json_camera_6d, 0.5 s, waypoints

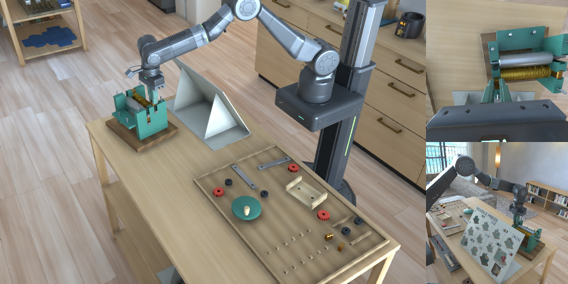R -235 -167 1635, -1 78 63, -66 -48 58, 11. Base. Camera 1073, 0 -78 -63
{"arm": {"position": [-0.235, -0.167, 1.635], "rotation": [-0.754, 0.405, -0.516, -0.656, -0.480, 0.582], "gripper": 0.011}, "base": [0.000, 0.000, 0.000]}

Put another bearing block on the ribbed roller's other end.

{"arm": {"position": [-0.235, -0.159, 1.641], "rotation": [-0.754, 0.406, -0.517, -0.657, -0.480, 0.581], "gripper": 0.000}, "base": [0.000, 0.000, 0.000]}
